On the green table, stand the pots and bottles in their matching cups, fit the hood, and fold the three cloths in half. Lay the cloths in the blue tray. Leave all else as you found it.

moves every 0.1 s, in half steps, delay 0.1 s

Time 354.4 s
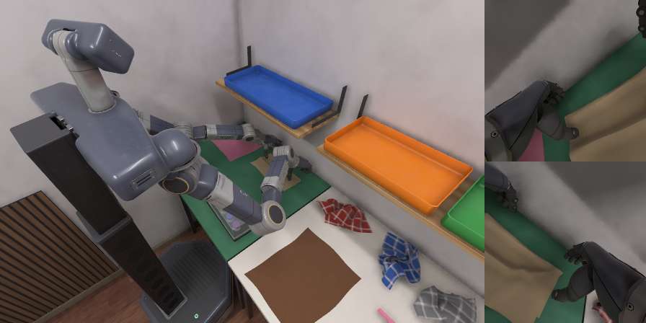C543 R551713448501600501579499561075t514502625i521593626m504592626r487593622l472594607e507661355 L528722496512599507415514449077t515499624i521408625m504408625r487407622l472406607e424659465

R487488500m500501500 L474468503t500497500
R477490515499498502500 L465472512499500502500
R469494527 L454482520498498504500t500497500
R465498534500498500500 L452488525
R461500537 L449492526498498504500e464516518
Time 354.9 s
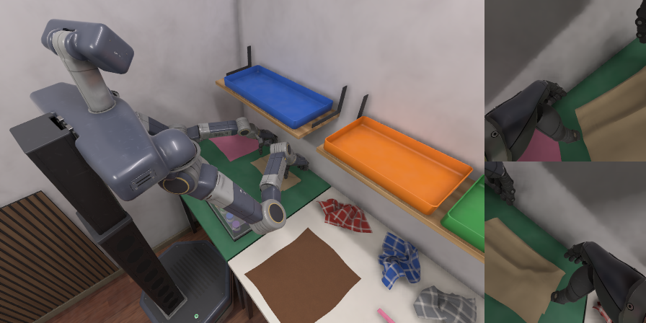C543 R546711451499600500578501563079t515500625i521594626m504594626r487595621l473594607e507661357 L521715499510599506415512448080t515501624i521406626m504406625r487406622l472405607e415665468

R461500537500498500500 L448494528
R463498537500498500500e504494531 L448494528499498502500
R464498536e505494534 L448492528496498503500
R464500536500498500500e501498534 L448492528496498503500
R461502537e498498535 L451494527499498502500
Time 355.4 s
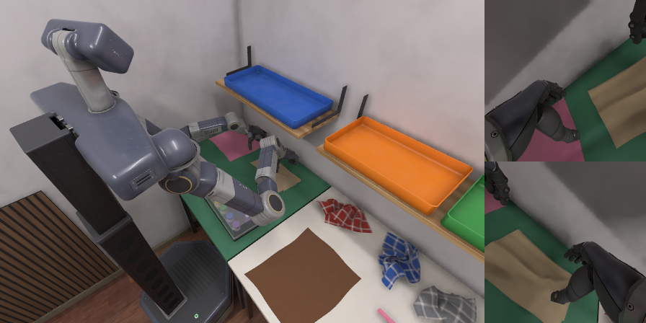C543 R537711461500600500577500564079t515500625i521594626m504594626r487595621l473594607e508661365 L507713506507600505416509446079t515500624i521406626m504406625r487406622l472405607e405670471

R461500537501498498500 L451492527499498502500
R464498536 L448494528498498504500
R464500536500498500500 L448494528498496504500
R464500536 L451492527
R462500535500498500500 L451492527499498502500
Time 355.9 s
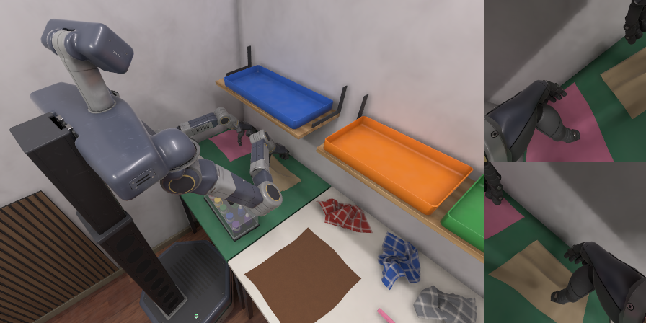C543 R527711472500600500576500565079t515500625i521594626m504594626r487595621l473594607e507661375 L493711514505600503417506444079t515500624i521406626m504406625r487406622l472405607e396674471

R462500535e498490539 L449494526498498504500
R463498537 L449492526498498504500
R464498536500498500500 L449492526498498504500
R464500536 L451492527499498502500
R464500536500498500500 L451494527499496502500
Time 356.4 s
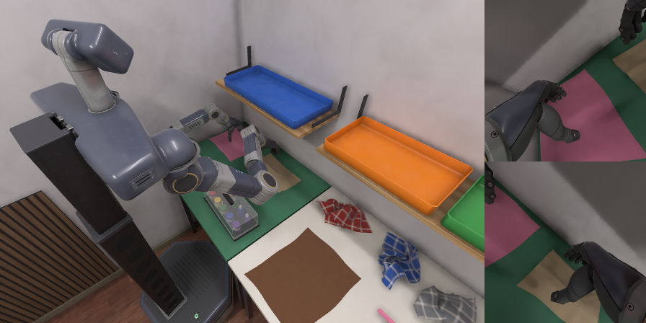C543 R517712482500600499575501566079t515500625i521594626m504594626r487595621l473594607e505659385 L479709522503600502418503443079t515500624i521406626m504406625r487406622l472405607e389676471

R464498536 L449494526496496503500
R464500536 L452492525
R463502537503498499500 L452494525499498502500
R462504539e483486543 L458494521
R465506538500500500500 L468496515499500502500
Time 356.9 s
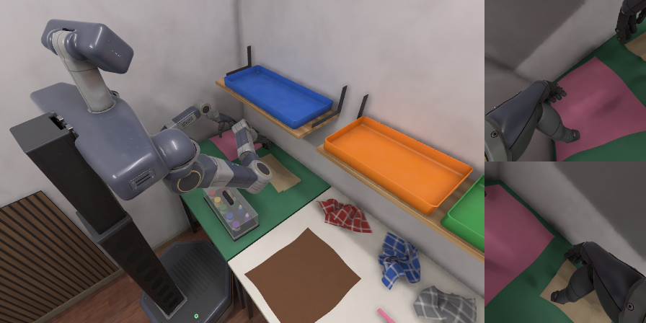C543 R507712493500600500574500568079t515500625i521594626m504594626r487595621l473594607e501658396 L466708529501600500420501440079t515500624i521406626m504406625r487406622l472405607e383678470

R468508537 L475498510
R471512535 L480498508
R473510531 L484498505
R477508529 L487498504
R478510525 L487498503
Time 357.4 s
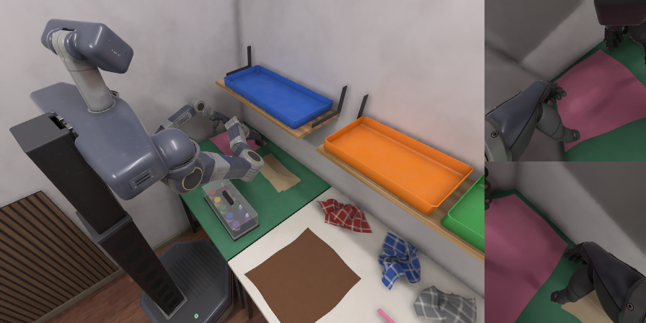C543 R498715503500600499574501568079t515500625i521594626m504594626r487595621l473594607e494654408 L459708533500600500420500440079t515500624i521406626m504406625r487406622l472405607e381678470

R483514521 L490498502
R488518514 L493498501
R492520507 L496498500
R496520500
R499518497
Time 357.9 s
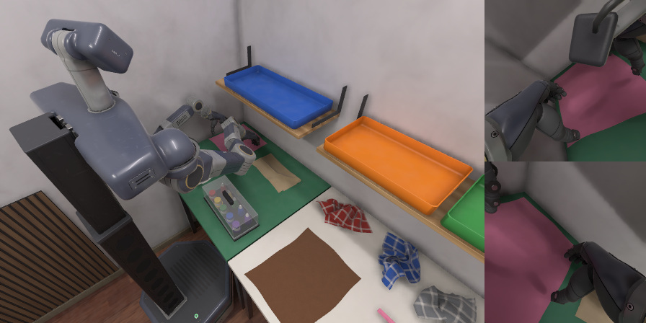C543 R494720509500600499574501568079t515500625i521594626m504594626r487595621l473594607e488653414 L457708534500600500420500440079t515500624i521406626m504406625r487406622l472405607e380679469

R501514498
R499512497
R499510497
R499506497
hold
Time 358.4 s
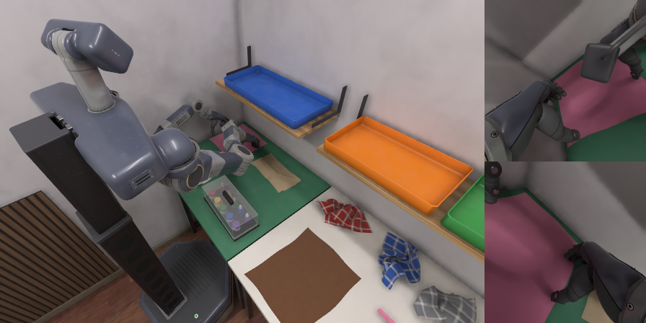C543 R494724509500600500574500568079t515500625i521594626m504593625r487595621l473594607e486654414 L457708534500600500420500440079t515500624i521406626m504406625r487406622l472405607e380679469

hold
Rm501501500
hold
L501498498
hold
Rt501500500
hold
Rm501501501
hold
R501502494 L501498498
R502502492 L503498499
R504502488 L504500502
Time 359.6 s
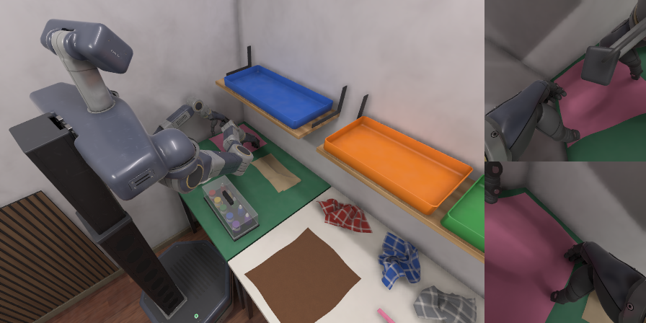C543 R494724509500600500574500568079t515500625i521594626m504593625r487595621l473594607e486654414 L457707534500600500420500440079t515500624i521406626m504406625r487406622l472405607e380678469

R507502486 L505500503
R511502483t500501500i500501500r500497500l500499500 L507498504
R512502481t500506501i500498500m499498500r500495500l500497501 L507498504
R513504479t499500500i500500499m498499500r500501500l499502499e515500488 L510500503
R513502479t500504500i500499500r500498500l499501500 L510500503
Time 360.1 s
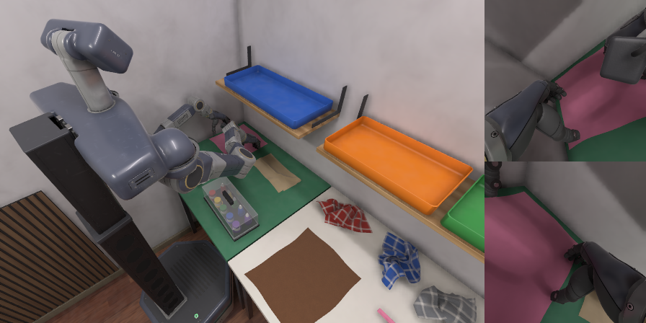C543 R496724507500600500573500568078t515501625i521594626m506595625r487592621l473590609e488656411 L458708535500600500420500440079t515500624i521406626m504406625r487406622l472405607e381678471

R513502479t500509500i500497501m499497500 L509502504
R510502480i500496501r500496500 L510502507
R509502482t500504500m499497500r500497500l500499500 L512504508
R508502484m499496500r500497500l500497501 L513506506e504490515
R506502487t499498499i500499499r500497500 L513506506
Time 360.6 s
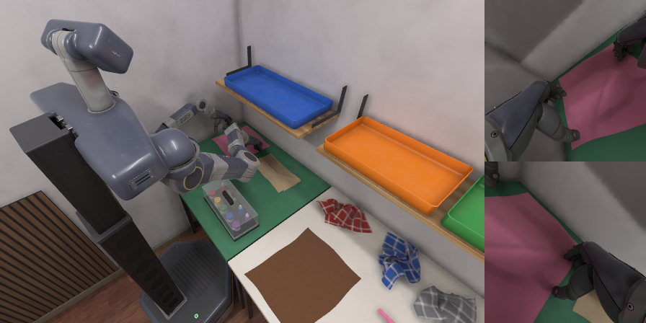C543 R498724503500600500573500568066t516510625i521590626m505593625r487589621l472590609e492657408 L461709538500600500420500440079t515500624i521406626m504406625r487406622l472405607e383676473

R504502491r500497500l500498500 L510508507
R504502491r500497500l500498500 L511508505
Rt499491500i500505500m499503501r500508500l500508497 L511506505
R504502491m499504500 L511508505
Rm499505500 L511508505
